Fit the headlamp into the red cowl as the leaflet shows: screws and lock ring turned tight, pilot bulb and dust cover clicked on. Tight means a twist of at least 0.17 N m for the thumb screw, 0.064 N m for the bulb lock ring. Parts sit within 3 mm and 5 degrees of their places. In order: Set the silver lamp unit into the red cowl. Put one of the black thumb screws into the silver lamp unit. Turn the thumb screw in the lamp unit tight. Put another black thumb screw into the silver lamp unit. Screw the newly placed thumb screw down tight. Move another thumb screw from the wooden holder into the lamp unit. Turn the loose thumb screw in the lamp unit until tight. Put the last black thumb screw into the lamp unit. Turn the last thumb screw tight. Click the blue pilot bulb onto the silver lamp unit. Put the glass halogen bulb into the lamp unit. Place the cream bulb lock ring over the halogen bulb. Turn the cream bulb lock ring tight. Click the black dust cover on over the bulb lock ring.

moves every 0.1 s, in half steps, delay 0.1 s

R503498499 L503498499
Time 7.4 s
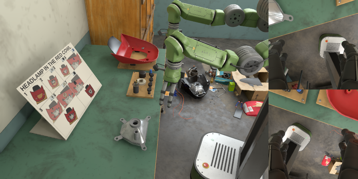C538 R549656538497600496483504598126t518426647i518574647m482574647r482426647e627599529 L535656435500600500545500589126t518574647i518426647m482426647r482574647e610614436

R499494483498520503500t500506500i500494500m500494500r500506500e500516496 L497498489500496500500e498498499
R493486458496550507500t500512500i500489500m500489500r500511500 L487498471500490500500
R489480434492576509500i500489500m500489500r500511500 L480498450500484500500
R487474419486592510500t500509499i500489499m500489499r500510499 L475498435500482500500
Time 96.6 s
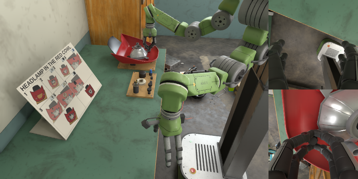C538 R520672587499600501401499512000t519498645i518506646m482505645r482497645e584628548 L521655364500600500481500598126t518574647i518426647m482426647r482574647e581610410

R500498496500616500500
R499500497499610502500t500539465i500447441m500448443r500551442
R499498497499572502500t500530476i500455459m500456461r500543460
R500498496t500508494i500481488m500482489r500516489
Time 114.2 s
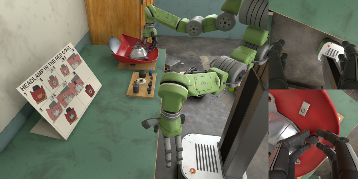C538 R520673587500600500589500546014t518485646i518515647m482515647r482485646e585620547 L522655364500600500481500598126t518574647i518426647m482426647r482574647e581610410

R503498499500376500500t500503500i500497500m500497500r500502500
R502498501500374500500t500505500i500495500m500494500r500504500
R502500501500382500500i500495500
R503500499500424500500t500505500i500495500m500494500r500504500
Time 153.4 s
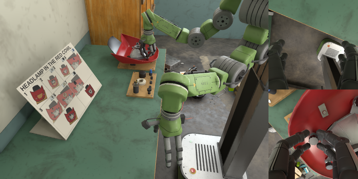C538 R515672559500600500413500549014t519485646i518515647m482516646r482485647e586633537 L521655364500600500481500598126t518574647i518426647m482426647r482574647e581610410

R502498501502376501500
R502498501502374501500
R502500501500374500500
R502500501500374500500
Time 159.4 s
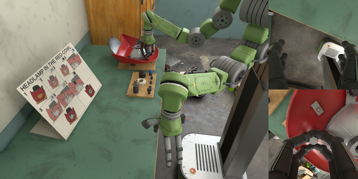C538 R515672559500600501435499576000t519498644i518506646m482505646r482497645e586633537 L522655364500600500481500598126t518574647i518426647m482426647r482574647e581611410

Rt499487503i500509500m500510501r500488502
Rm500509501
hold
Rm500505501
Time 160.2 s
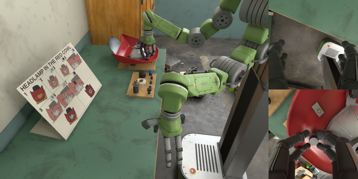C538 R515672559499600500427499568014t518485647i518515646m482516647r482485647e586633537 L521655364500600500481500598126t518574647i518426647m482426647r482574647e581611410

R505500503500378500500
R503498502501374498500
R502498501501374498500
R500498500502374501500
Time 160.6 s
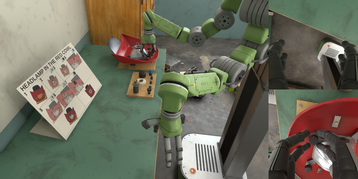C538 R516672559500600500401500487014t518485647i518515646m482516647r482485647e586632537 L522655364500600500481500598126t518574647i518426647m482426647r482574647e581611410

R503500499502374501500
R503500499500376500500
R503500502500374500500
R502498501500374500500
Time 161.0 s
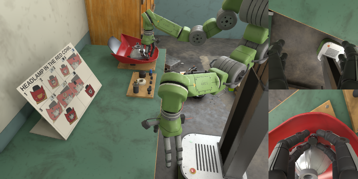C538 R515672559499600500448500415014t518485647i518515646m482515647r482485647e587630536 L521655364500600500481500598126t518574647i518426647m482426647r482574647e581611410

R502498501502374501500
R502498501502376501500
R503500499500374500500
R502498501501374498500
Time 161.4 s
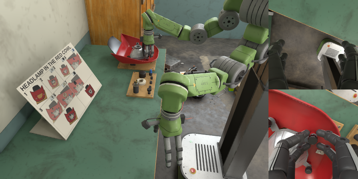C538 R515672559499600500534500406014t518485647i518515646m482515647r482485647e588627536 L521655364500600500481500598126t518574647i518426647m482426647r482574647e581611410

R502498501502374501500
R502498501502374501500
R504500500500376500500
R503500499500376500500
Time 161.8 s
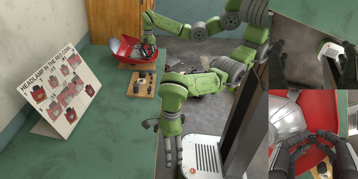C538 R515672559500600500595500469014t518485647i518515646m482515647r482485647e588624536 L521655364500600500481500598126t518574647i518426647m482426647r482574647e581611410

R503500502500376500500
R502498501502374501500
R502498501502374501500
R503500499500374500500
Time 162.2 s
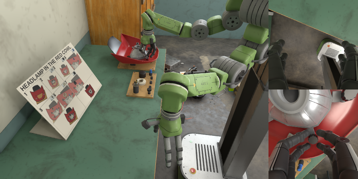C538 R515672559500600500584500554014t518485647i518515646m482515647r482485647e589621536 L521655364500600500481500598126t518574647i518426647m482426647r482574647e581611410

R502498501500374500500
R503500502500374500500t500506500i500496500m500495500r500505500
R502498501500374500500
R502498501500402500500t500506500i500495500m500495500r500506500
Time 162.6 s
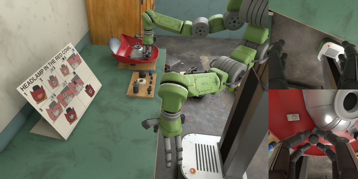C538 R516672559500600500510500600010t518487647i518514646m482514647r482487647e589618536 L521655364500600500481500598126t518574647i518426647m482426647r482574647e581611410

R502498501500450500500t500506500i500495500m500495500r500506500
Rt500506500i500495500m500495500r500506500e503484499
Ri500495500m500495500r500505500e503486499
R503500499499500502500t500502500i500497500m500497500r500501500
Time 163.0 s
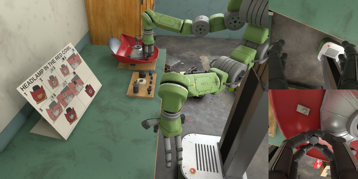C538 R515672559500600500477500597000t518494647i518509647m482508647r482493647e589615536 L521656364500600500481500598126t518574647i518426647m482426647r482574647e581611410

Rt500516491i500478488m500478488r500522487
Rt500522487i500469481m500469481r500531480
R502500501500526500500t500531478i500458467m500458467r500542466
R499498502500572500500t500533475i500455462m500455462r500545462
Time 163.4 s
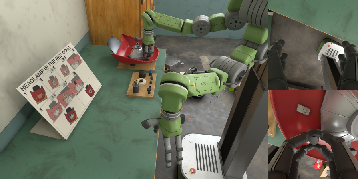C538 R515672559499600500478500597000t518497646i518506646m482506646r482496646e589615536 L521655364500600500481500598126t518574647i518426647m482426647r482574647e581611410

R498498503500608500500r500544462
R500498504500622500500t500534473i500454459m500454458r500545459
R502498504500624500500t500537469i500451452m500450451r500548452
R502498504500622500500t500540464i500448444m500448444r500550444
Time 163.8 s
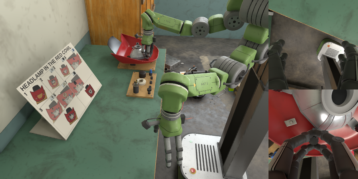C538 R515672559500600500550500586000t518497646i518506646m482506646r482497645e589617536 L522655364500600500481500598126t518574647i518426647m482426647r482574647e581611410

R502498504500622500500t500541462i500447441m500447440r500551441
R505498503499622502500
R505498503499624502500
R505498503500622500500
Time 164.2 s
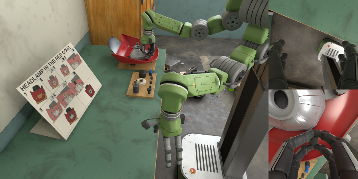C538 R515673559499600500599501517000t518498645i518506646m482506646r482497645e589621536 L521656364500600500481500598126t518574647i518426647m482426647r482574647e581611410

R503498502498622499500
R504500500498622499500
R503500502500624500500
R503500502500624500500
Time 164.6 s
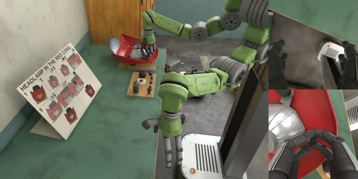C538 R516672559499600500576500435000t518498645i518506646m482506646r482497645e588624536 L521656364500600500481500598126t518574647i518426647m482426647r482574647e581611410

R504500500500622500500
R506500501498622499500
R504500500497622501500
R506500501500622500500
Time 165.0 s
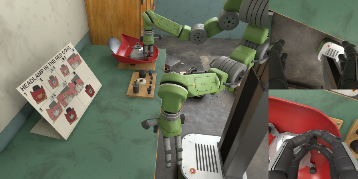C538 R515672559499600500499500400000t518498645i518506646m482506646r482497645e588627536 L521656364500600500481500598126t518574647i518426647m482426647r482574647e581611410

R506500499500622500500
R506500499498624499500
R507500497497624501500
R507500497497622501500
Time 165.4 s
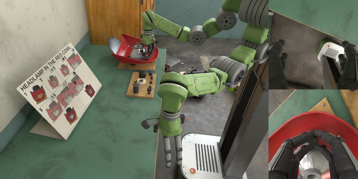C538 R515672559499600500423500437000t518498645i518507646m482506646r482497645e587630536 L521656364500600500481500598126t518574647i518426647m482426647r482574647e581611410

R505500496498622499500
R503500495498622499500
R500500496498596499500
R500500496499550502500
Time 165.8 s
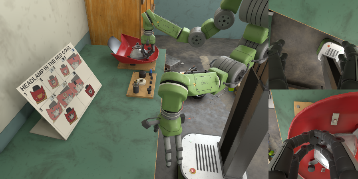C538 R515672559499600500401499517000t518498645i518507646m482506646r482497645e586632537 L522655364500600500481500598126t518574647i518426647m482426647r482574647e581611410

hold
R503500495
R503500495498498499500
hold
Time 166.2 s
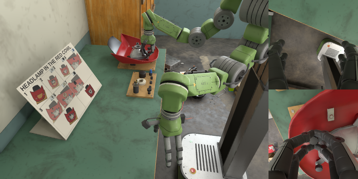C538 R515672559499600501405499530000t518498645i518507646m482506646r482497645e586632537 L522655364500600500481500598126t518574647i518426647m482426647r482574647e581611410

hold
Rt500537468i500449448m500450448r500548449
Rt500520485i500466475m500466475r500531476
Rt500496499i500496497m500496497r500501498
Rt500487502i500509501m500509501r500488502
hold
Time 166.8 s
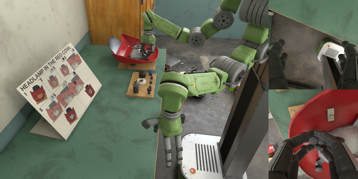C538 R515672559499600500405499530000t518496645i518506645m482506646r482496645e586632537 L522655364500600500481500598126t518574647i518426647m482426647r482574647e581611410

Rr500490502
Rm500505501
Rm500503500r500498500
R502492501500474500500
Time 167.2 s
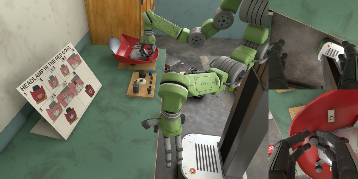C538 R515672558499600500404499529013t518485647i518515647m482514647r482485647e586632536 L522656364500600500481500598126t518574647i518426647m482426647r482574647e581611410

R503482502500432500500m500501500
R504476500500398500500m500499500
R504480500500386500500
R506488501502384501500
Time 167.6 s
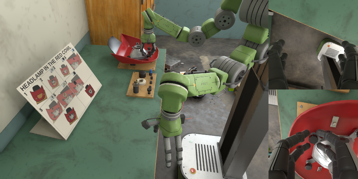C538 R515670558499600500401499489014t518485647i518515647m482516647r482485647e586630537 L521655364500600500481500598126t518574647i518426647m482426647r482574647e581611410

R505494503502384501500
R503498502500384500500
R503498502501386498500
R503500502503384499500
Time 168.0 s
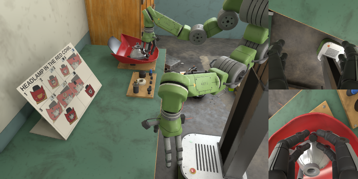C538 R516668559499600500441499419014t518485647i518515647m482515647r482485647e587628536 L522655364500600500481500598126t518574647i518426647m482426647r482574647e581611410

R502498504502384501500
R502500504500384500500
R502498504500384500500
R501500503500384500500
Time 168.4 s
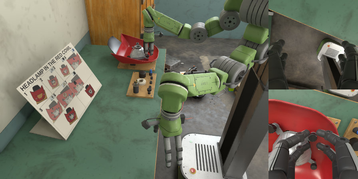C538 R516668559499600500520500402014t518485647i518515647m482515647r482485647e588625536 L521655364500600500481500598126t518574647i518426647m482426647r482574647e581611410

R501498503502386501500
R501498503502386501500t500495500i500505500m500505500r500495500
R501500503500384500500t500492500i500508500m500508500r500492500
R500500500500384500500
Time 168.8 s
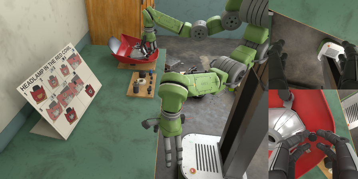C538 R516668560499600500585501448016t518484647i518516647m482516647r482484647e588622536 L521655364500600500481500598126t518574647i518426647m482426647r482574647e581611410

R500500500500384500500
R502498497502384501500
R507498493502384501500
R512498491500386500500
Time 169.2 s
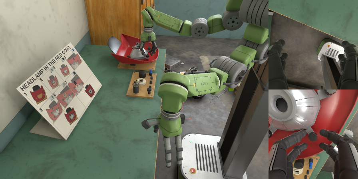C538 R515668559500600500596500528030t518477647i518523647m482523647r482477647e588618536 L521655364500600500481500598126t518574647i518426647m482426647r482574647e581611410

R516498493500386500500
R520500498500384500500
R521500504500384500500
R516504508500408500500
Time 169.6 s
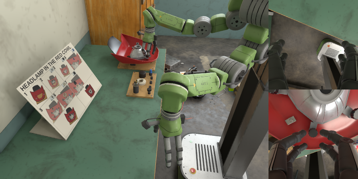C538 R518668558500600500545500589030t518477647i518523647m482523647r482477647e591616535 L521656364500600500481500598126t518574647i518426647m482426647r482574647e581611410

R510514506500454500500
R505522503
R502520501
R500512500t500506500i500494500m500494500r500506500
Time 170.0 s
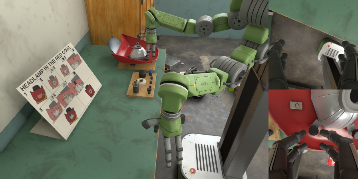C538 R520671559500600500505500600030t518477647i518523647m482523647r482477647e593615535 L522655364500600500481500598126t518574647i518426647m482426647r482574647e581611410

Rt500511500i500489500m500489500r500511500
Rt500513496i500482494m500483494r500517494
Rt500526485i500461477m500463478r500537478
Rt500539470i500446453m500452457r500548457
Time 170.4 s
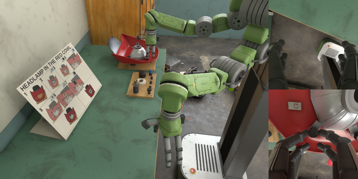C538 R520672559500600500506500600020t518483647i518519648m482514646r482486646e593616535 L521655364500600500481500598126t518574647i518426647m482426647r482574647e581611410

Rt500542467i500444447m500458459r500542459
R502496497499518502500t500543467i500443447m500457460r500543460
R501496491499552502500i500443447r500542461
R499494490500578500500
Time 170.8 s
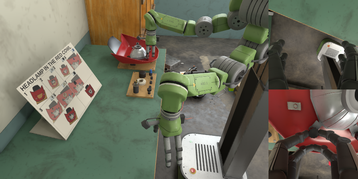C538 R520673559500600500510500600017t518485645i518518646m482504640r482496639e594616535 L521655364500600500481500598126t518574647i518426647m482426647r482574647e581611410

R497494489500588500500t501542469
R495496490499588502500
R495494490499588502500
R493494493499588502500
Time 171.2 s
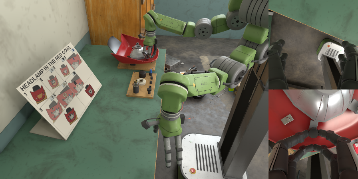C538 R519673556500600500563500577017t519485645i518518646m482504640r482496640e593619534 L521656364500600500481500598126t518574647i518426647m482426647r482574647e581611410

R492496495500590500500
R490494496500590500500
R489494498502590501500
R494494499501570503500
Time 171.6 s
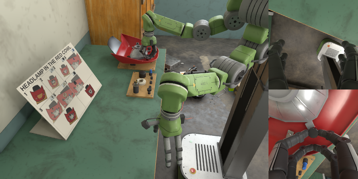C538 R516673555500600500597500525017t519485645i518517646m482504640r482496640e590621534 L521656364500600500481500598126t518574647i518426647m482426647r482574647e581611410

R500494500501536503500
hold
hold
R499494502500540500500
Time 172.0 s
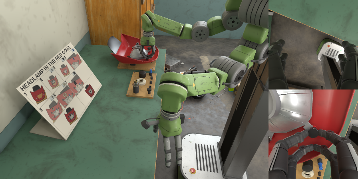C538 R515673554499600500600501493017t519484645i518517646m482504640r482496640e589622534 L521655364500600500481500598126t518574647i518426647m482426647r482574647e581611410

R493494503500578500500
R491494506500598500500t499544468
R492494509500598500500
R494494510500600500500
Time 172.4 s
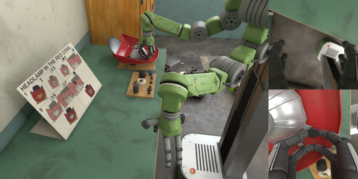C538 R513673555499600500588500452017t519484645i518517645m482504640r482496640e587623535 L521656364500600500481500598126t518574647i518426647m482426647r482574647e581611410

R496494510500594500500
R499494506500560500500
R503494502500524500500
hold
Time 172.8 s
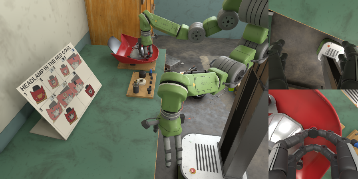C538 R511673557499600500545500411017t518484645i518517645m482504640r482496640e585625536 L521655364500600500481500598126t518574647i518426647m482426647r482574647e581611410

hold
R504494498501500498500
Rt501525488i500464480m500474484r500526484
Rt499500500i500499500m500499500r500501500
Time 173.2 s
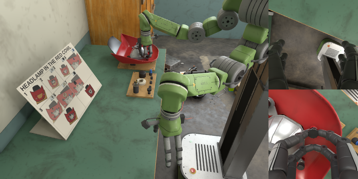C538 R511673557499600500543500410017t518484645i518517646m482504640r482496640e585625536 L521655364500600500481500598126t518574647i518426647m482426647r482574647e581611410

Rt500499500i500501500m500501500r500499500
R506496499t500499499
Rt500500499i500501499m500501499r500500499
Rt500500499i500502500r500500499
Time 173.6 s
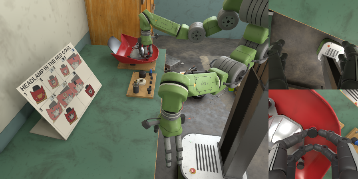C538 R511672557499600500543500410022t518480646i518518646m482507641r482493641e585624536 L522655364500600500481500598126t518574647i518426647m482426647r482574647e581611410

hold
hold
R505492496500474500500
R510482492500426500500
R515476488500390500500i500501500m500501500r500499500
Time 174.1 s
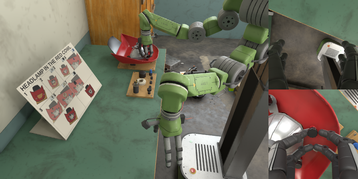C538 R512671557500600500554500416025t517479645i518520646m482508641r482493641e585624536 L521656364500600500481500598126t518574647i518426647m482426647r482574647e581611410

R519480488500378500500
R520488494502376501500t501499500i500502500m500509503r500492503
R520494498502376501500t501498501m500511504r500489505
R521498501500378500500m500512504r500488505
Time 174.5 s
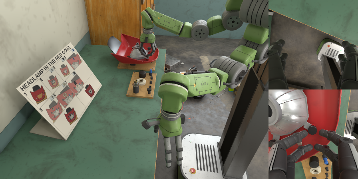C538 R515668555499600500599501487026t518480645i518521646m482512642r482489642e588621535 L522656364500600500481500598126t518574647i518426647m482426647r482574647e581611410

R520500505500376500500t500498501m500508503r500491503
R520500510500376500500i500501501m500505502
R518498513500376500500r500497501
R514498516503376499500
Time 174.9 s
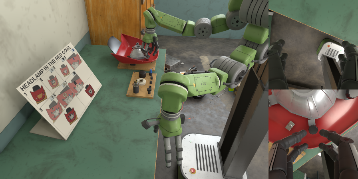C538 R519668556499600500573501568029t518478646i518523646m482521646r482479646e592618534 L521656364500600500481500598126t518574647i518426647m482426647r482574647e581611410

R510500518502376501500
R507506516500402500500m500501500
R504514509500450500500
R502520504
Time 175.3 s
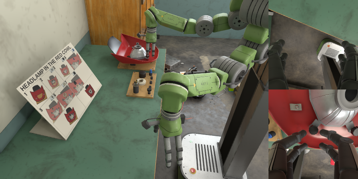C538 R520669559499600500506500600030t518478646i518523647m482522646r482477646e593615535 L522655364500600500481500598126t518574647i518426647m482426647r482574647e581611410

R502518501
R502512501t500505500i500493499m500495500r500505500
Rt500510500i500489499m500489500r500511500
Rt500511496i500482493m500483494r500517494
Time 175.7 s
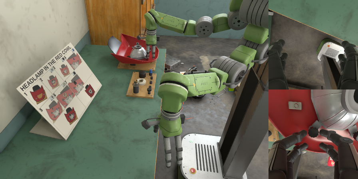C538 R520672559499600500504500600025t518480646i518520647m482521646r482479647e594616535 L521656364500600500481500598126t518574647i518426647m482426647r482574647e581611410

Rt500525487i500462478m500463479r500537479
Rt500539472i500446454m500452458r500548457
Rt500542468i500444448m500458459r500542458
Rt500543468i500443447m500457460r500543459
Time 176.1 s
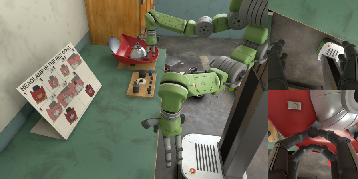C538 R520673559500600500505500600017t518484645i518517645m482504640r482496640e594616535 L521655364500600500481500598126t518574647i518426647m482426647r482574647e581611410

R503496499m500458461r500543460
R502496497500516500500t501542469r500543461
R501496494500544500500
R499496490499566502500
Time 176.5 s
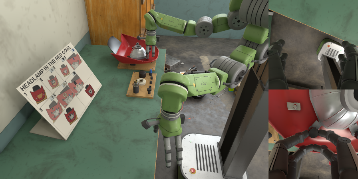C538 R520673558500600500512500599017t518485645i518517645m482504640r482496640e594616535 L521655364500600500481500598126t518574647i518426647m482426647r482574647e581611410

R497496489499574502500
R496496491499574502500
R495496492500576500500
R497496493500560500500
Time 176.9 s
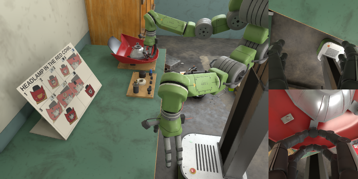C538 R519673556500600500560500580017t519485645i518517645m482504640r482496640e593619534 L521656364500600500481500598126t518574647i518426647m482426647r482574647e581611410

R499496497499530502500
hold
hold
hold
